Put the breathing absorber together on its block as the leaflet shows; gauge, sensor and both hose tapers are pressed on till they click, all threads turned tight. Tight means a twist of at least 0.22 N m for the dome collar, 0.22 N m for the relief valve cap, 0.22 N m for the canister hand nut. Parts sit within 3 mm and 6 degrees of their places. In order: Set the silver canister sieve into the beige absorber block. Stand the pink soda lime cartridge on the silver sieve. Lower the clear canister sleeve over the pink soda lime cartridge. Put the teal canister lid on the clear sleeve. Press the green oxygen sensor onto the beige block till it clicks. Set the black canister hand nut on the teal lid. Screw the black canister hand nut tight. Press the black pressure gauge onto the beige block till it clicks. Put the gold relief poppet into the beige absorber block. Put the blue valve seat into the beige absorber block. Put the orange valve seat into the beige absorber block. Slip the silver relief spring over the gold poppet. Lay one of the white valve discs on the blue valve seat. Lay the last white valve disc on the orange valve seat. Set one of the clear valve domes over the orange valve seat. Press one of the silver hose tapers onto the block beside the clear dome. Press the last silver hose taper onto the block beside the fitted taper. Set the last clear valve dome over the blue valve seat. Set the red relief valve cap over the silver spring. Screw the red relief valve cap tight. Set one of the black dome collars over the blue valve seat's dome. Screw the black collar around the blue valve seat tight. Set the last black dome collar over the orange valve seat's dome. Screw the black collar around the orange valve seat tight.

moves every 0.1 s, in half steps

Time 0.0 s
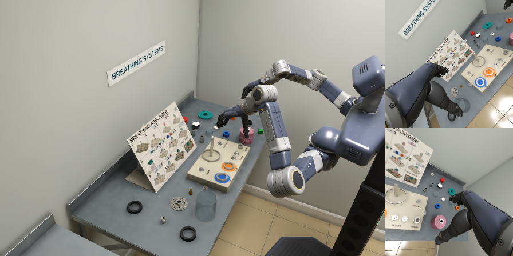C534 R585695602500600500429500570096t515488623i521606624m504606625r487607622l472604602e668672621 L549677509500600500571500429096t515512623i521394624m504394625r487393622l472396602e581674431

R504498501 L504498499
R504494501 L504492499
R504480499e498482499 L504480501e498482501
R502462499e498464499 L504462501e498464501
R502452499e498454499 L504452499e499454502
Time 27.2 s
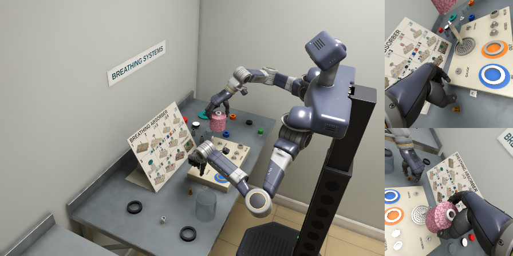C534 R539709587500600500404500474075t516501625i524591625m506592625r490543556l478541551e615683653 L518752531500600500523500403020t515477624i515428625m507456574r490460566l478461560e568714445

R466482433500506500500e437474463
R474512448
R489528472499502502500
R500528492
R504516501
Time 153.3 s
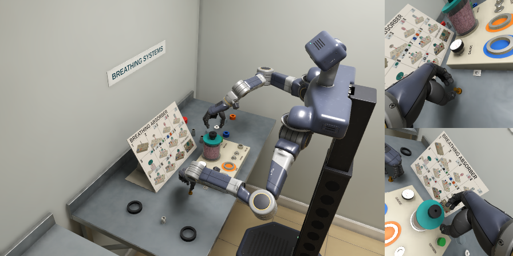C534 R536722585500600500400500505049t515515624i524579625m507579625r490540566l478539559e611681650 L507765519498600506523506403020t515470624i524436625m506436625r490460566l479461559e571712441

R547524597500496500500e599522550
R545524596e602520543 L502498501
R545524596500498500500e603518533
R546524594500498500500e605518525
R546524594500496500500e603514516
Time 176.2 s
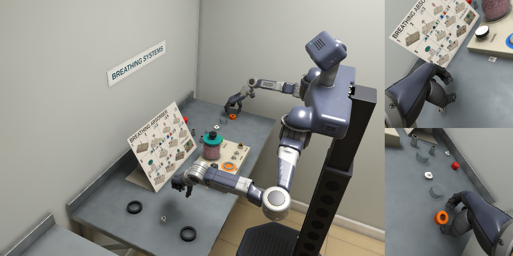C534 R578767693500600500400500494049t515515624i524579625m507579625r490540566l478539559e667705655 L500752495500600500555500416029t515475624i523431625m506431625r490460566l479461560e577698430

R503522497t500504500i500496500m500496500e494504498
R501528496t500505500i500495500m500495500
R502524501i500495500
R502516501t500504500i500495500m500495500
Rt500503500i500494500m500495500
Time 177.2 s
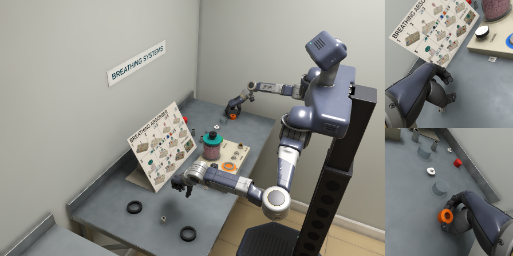C534 R578773692500600500400500494033t515522624i524569625m507570625r490540565l478539558e666707654 L500752495500600500555500416029t515475624i523431625m506431625r490460566l479461560e577698430

Rt502518496i499492498m499492498
R501496498t502518496i499490498m500491498r500500497l501501497
R502484494500498500500m500491497r500500497
R502472484t501519496l500500498
R503468457500494500500t501520495m500490497r500500497l500500498
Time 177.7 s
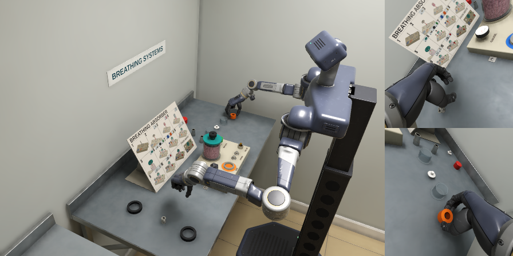C534 R578769690500600500400500493032t515522624i524569625m506570625r490540561l479540554e668706654 L500752495500600500555500416029t515475624i523431625m506431625r490460566l479461560e577698430

R502468430500490500500i498489498l500500498e533488498
R503468410500488500500t502521494i498489497r500501497l500501498
R501470399500486500500t502523494i498488497m499489496l500501498
R501476393498486499500t502525493i498487496m499488496r500501498
R501478393498486499500r500501499l500501499e522492495
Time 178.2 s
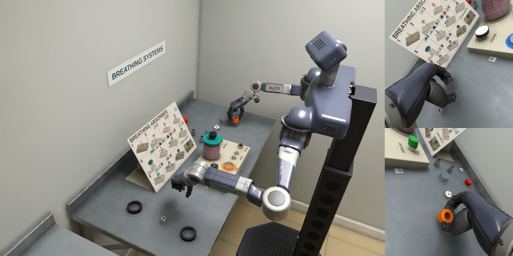C534 R578762667500600500402500482032t515523624i524569626m506570625r490541557l478541552e677705652 L500752495500600500555500416029t515475624i523431625m506431625r490460566l479461560e577698430

R503476393500484500500e516486500
R503476393500484500500r500501499
R498476394498486499500
R497476394498486499500
R492476395498486499500r499502499e481496510
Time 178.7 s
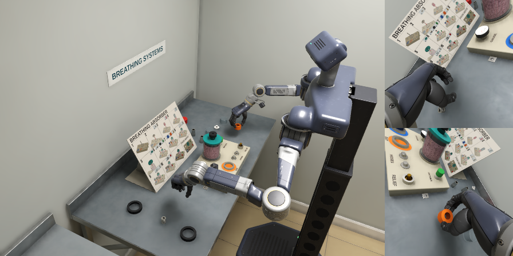C534 R577755635500600500405500468031t515522624i523569625m505569625r490542556l478542551e679703652 L500752495500600500555500416029t515475624i523431625m506431625r490460566l479461560e577698430

R490476394500486500500e470496513
R488476396500486500500e457502514
R486476395498484499500e447504515
R481476396498484501500e432502515
R479476397499486502500e422504513
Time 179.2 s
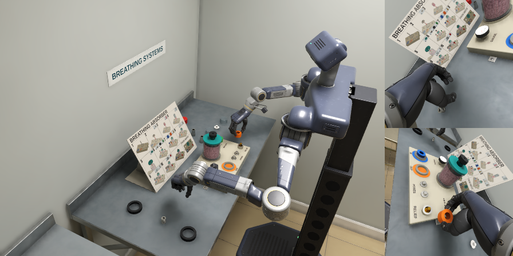C534 R573749607500600500411500455031t515522624i523568625m505569625r490543556l478542551e666703656 L500752495500600500555500416029t515475624i523431625m506431625r490460566l479461560e577698430

R477474399500486500500e407508507
R475474398500486500500e397508500
R470476399500486500500
R468476401498486499500
R468478401498486501500
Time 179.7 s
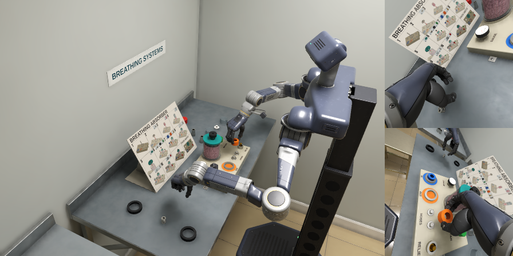C534 R564742579501600500417501444031t515522624i523568625m505569625r490543556l478542551e638704655 L500752495500600500555500416029t515475624i523431625m506431625r490460566l479461560e577698430

R468484401499484502500e391494466
R469506405499484502500e401494458
R471530412500486500500e420510450
R483552438500488500500e455526457
R493564465499490502500e488530474
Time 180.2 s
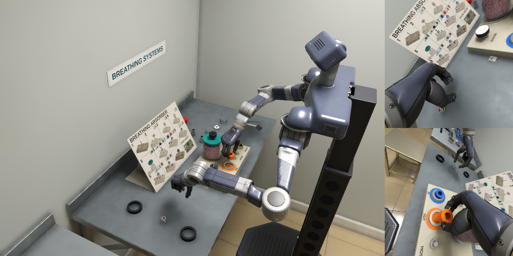C534 R556749557501600501425501433031t515522624i523568625m505569625r490543556l478542551e614706643 L499752495500600500555500416029t515475624i523431625m506431625r490460566l479461560e577698430

R499556487497492503500
R502540499
R501520502500498500500
R502506501
hold
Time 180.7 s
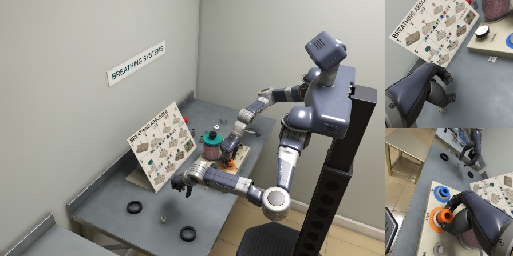C534 R556757556500600500428500431031t515522624i523568625m505569625r490543556l478542551e616710642 L500752495500600500555500416029t515475624i523431625m506431625r490460566l479461560e577698430

hold
hold
Rt501525493
hold
R503498503
hold
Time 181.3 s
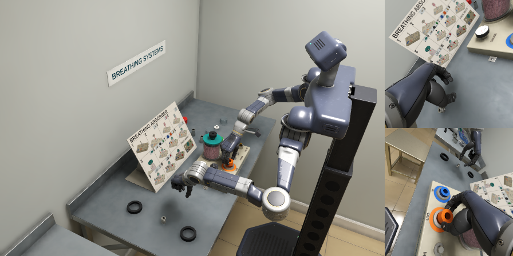C534 R556757557500600500428500431031t514522624i523568625m505569625r490543556l478542551e616710642 L500752495500600500555500416029t515475624i523431625m506431625r490460566l479461560e577698430

hold
hold
R504504501503500505500
R504508499504500507500
R504510499
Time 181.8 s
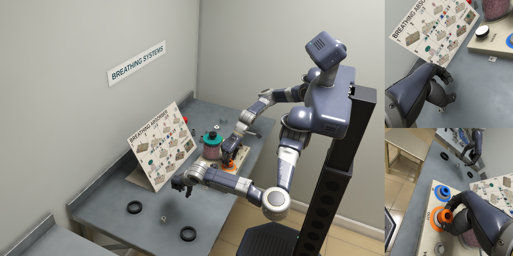C534 R556758557497600502428499431031t514522624i523568625m505569625r490543556l478542551e616711642 L500752495500600500555500416029t515475624i523431625m506431625r490460566l479461560e577698430

R502508501
R501508502
R503506503
hold
hold
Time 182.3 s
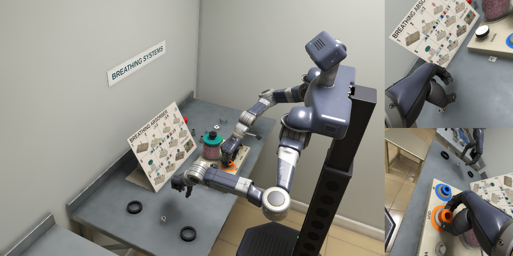C534 R556760557497600502428499431031t514522624i523568625m505569625r490543556l478542551e617712641 L500752495500600500555500416029t515475624i523431625m506431625r490460566l479461560e577698430

R502504501
R502508501
R502508501
R502504501t502519495i499491498m501491497
R502502501t501507499i500497499m500497499
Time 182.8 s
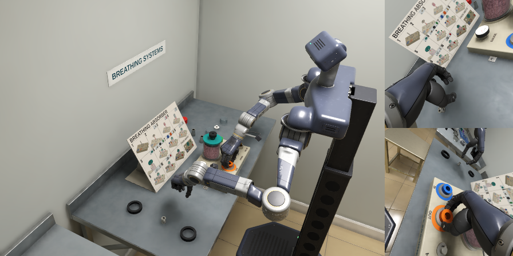C534 R556761557497600502428499431032t514522624i524568625m506569625r490543556l478542551e618713641 L500752495500600500555500416029t515475624i523431625m506431625r490460566l479461560e577698430

Rt500499500i500501500m500501500
Rt500498500i500502500m499502500
R504500501t500497500i500503500m500503500
Rt500496500i500504500m500504500
Rt500495500i500506500m500506500r500498504l501498503
Rt501497500m500504500r500499503l500499503
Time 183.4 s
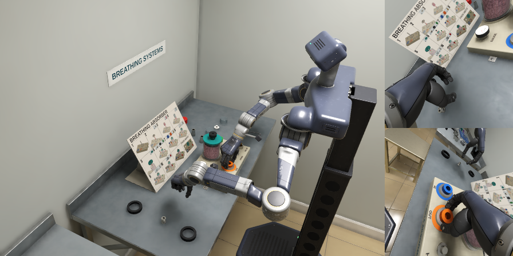C534 R556762557497600502428499431043t514517624i524574625m506575625r490543556l478541552e618713641 L500752495500600500555500416029t515475624i523431625m506431625r490460566l479461560e577698430

Rt501499500r500498507l501498506
Rm501500500r500499504l500499504
Rm501500500l500500503
Rr500500502l500500502
hold
Rr500500502
Rr500500502l501500501
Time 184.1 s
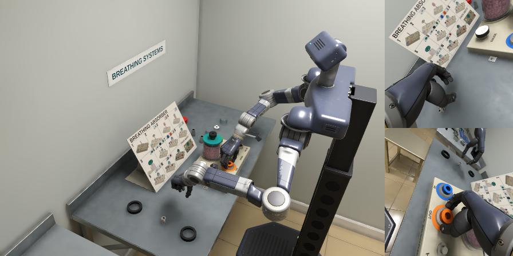C534 R556762557497600502428499431046t515516624i524577625m507577625r490541564l478539559e618713641 L500752495500600500555500416029t515475624i523431625m506431625r490460566l479461560e577698430

R502496501 L501500498
R502482501 L488508489502500501500
R503464503500502500500t500505500i500496500m500496500r500499501 L473516476
R509442515500506500500t500512500i500488500m500488500e496472515 L455528457
R514428533500508500500t500512500i500488500m500488500e507464529 L440538443501500502500
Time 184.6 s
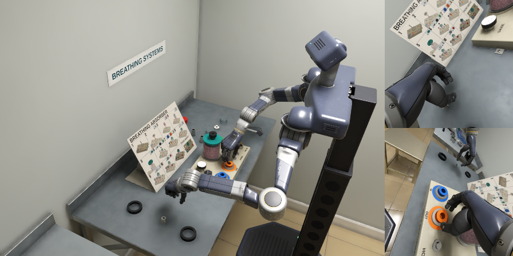C534 R557754558497600502426499432037t515520624i524572626m507573625r490540566l479539559e617710643 L493756490500600501555501416029t515475624i523431625m506431625r490460566l479461560e575701432

R521432561500512500500t500503500i500498500m500498500e535468542 L434544437503500503500
R528446584499514498500t501511497i499495498m500495498r500501498l500500499e562474549 L435542442503498503500
R535460598499514498500t500500499i500498500m500499500r500501500l500499500e584478549 L450530454
R537472603500514500500t501509498i499493499m499493499r500500499l500500499e597480542 L469518469499500502500
R537478603500514500500t501514496i499491498m499491497r500500497l501500497 L488508484
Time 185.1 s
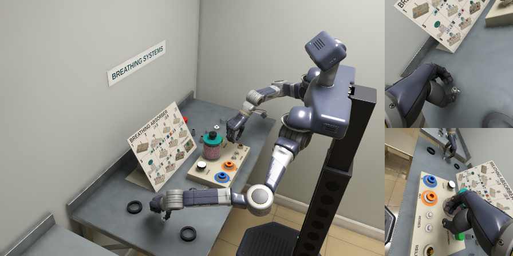C534 R565740583498600502418499443015t516532623i523562625m506563625r490540565l478539559e635703655 L478766476499600503555503417029t515475624i523431625m506431625r490460566l479461560e566704439

R536480602501514498500t500498501i500501500m500500501r500500501l500500501
R533480604501514498500t500499501i500501500m501500500r500500501l500500501
R531482605501514498500t499491503i501506502m501505502r500500502e595480508 L502498501
R528482606500514500500l501500501e590476503
R526482606500514500500e578482495
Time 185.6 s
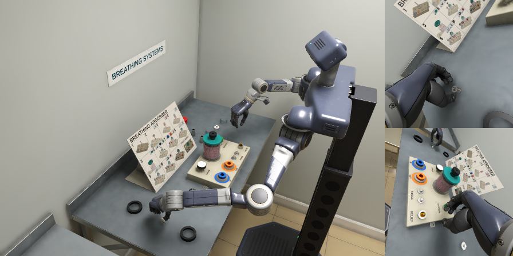C534 R573735611498600502411499455018t515530624i524564626m507563625r490540566l479539559e663698658 L478766475498600503555503417029t515475624i523431625m506431625r490460566l479461560e565704440

R524482607501514498500e564488492
R520480606501514498500e554490491
R516480607500514500500e541488492
R514482607500514500500e530486495
R511482608500514500500e517488498
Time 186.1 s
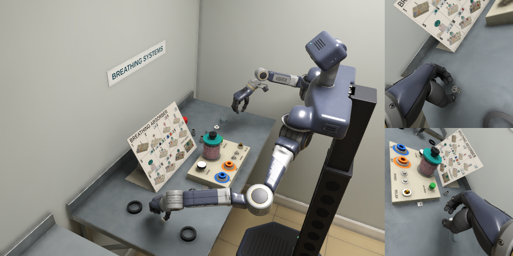C534 R577731638499600501406499465019t515530624i524564626m507564625r490540566l479539560e677695656 L478766475498600503555503417029t515475624i523431625m506431625r490460566l479461560e565704440

R511482610501514498500e510490501
R507482609500514500500e499486504
R503482608500514500500e492484508
R503482608500514500500e482480512
R501482608501514498500
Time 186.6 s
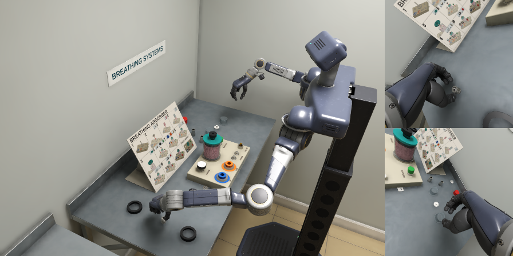C534 R579725670500600500402500479019t515530624i524565626m507564625r490540566l479539560e677691657 L478766476498600503555503417029t515475624i523431625m506431625r490460566l479461560e565704440

R501482608500516500500
R501484608500516500500
R502484604502514501500e465472516
R503484594502512501500
R504486571502510501500
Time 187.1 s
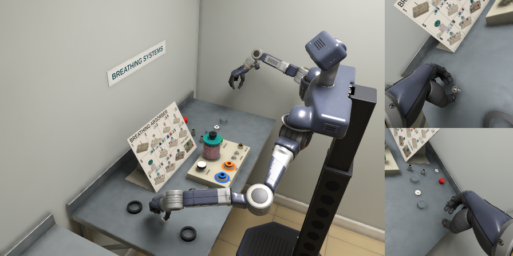C534 R578721698500600500400500492019t515530624i524565626m507564625r490540566l479539560e668685661 L478766476498600503555503417029t515475624i523431625m506431625r490460566l479461560e566704440

R503490546500506500500
R502496523
hold
hold
hold
hold
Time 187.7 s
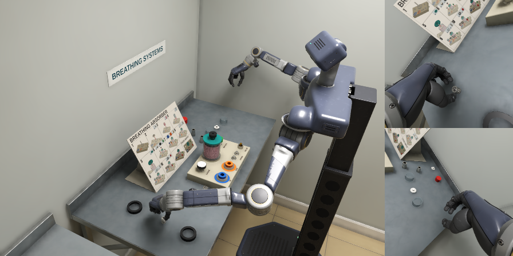C534 R579720702500600500400500494019t515530624i524565626m507564625r490540566l479539560e665684662 L478766476498600503555503417029t515475624i523431625m506431625r490460566l479461560e566704440

hold
R501498498
R501498496
hold
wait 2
L501512498
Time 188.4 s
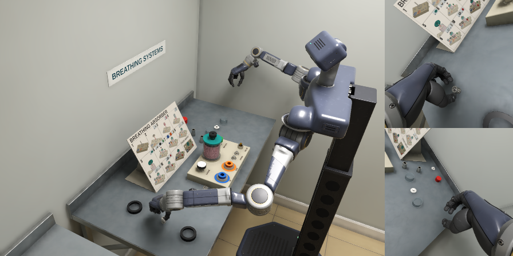C534 R578720702500600500400500494019t515530624i524565626m507564625r490540566l479539560e665684662 L478766476498600503555503417029t515475624i523431625m506431625r490460566l479461560e566704440

L501524498t500497500i500504500m500504500
L502528499t500496500i500505500m500505500
L502522499i500505500m500505500
L502514499t500497500i500505500m500505500
Lt500497500i500505500m500505500
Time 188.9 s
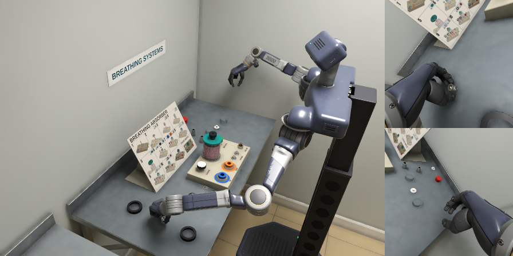C534 R578720702500600500400500494019t515530624i524565626m507564625r490540566l479539560e665684662 L478772475498600503555503417020t515471624i524437626m506437625r490460566l479461560e565707442

Lt500497500i500505500m500505500
Lt500497501i500506500m500505500
Lt500501500i500506500m500501500
Lt500498499i500502499m500502499
Lt501491497i499502498m500503498r500500499l500500499
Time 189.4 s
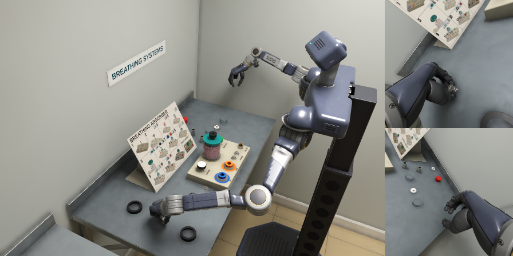C534 R578720702500600500400500494019t515530624i524565626m507564625r490540566l479539560e665684662 L478772475498600503555503417014t515471625i524443626m506441626r490460566l479461560e565707442

Lt502487497i499502498m500505498r500500497l501500497
L502496501t501490498m500504499
L502482501t501491498i499504499m499505498r500500497l501499497
L506464502i499505499r500500497l501500497
L519446515500502500500e512476476
